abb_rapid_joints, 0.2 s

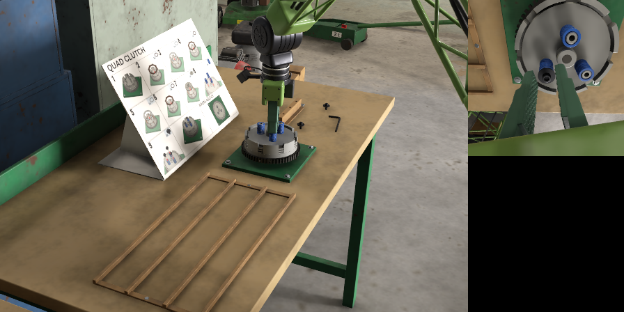R joints -1 40 96 0 44 -49, 894 16 93, 0 0 -100, 76 -64 0, 24. Torso joints 578. Base. Camera -248 809 765, 76 -45 -47, -51 -86 1
MoveAbsJ [-1.1,40.3,95.8,0.2,43.9,-49.0], vmax, fine, tool0;
g_MoveTo 23.9;
Set_torso [577.7];
Set_base [0.0,0.0,0.0];

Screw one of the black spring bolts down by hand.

MoveAbsJ [-1.6,40.5,95.4,0.3,44.1,-50.7], vmax, fine, tool0;
Set_base [0.0,0.1,0.0];
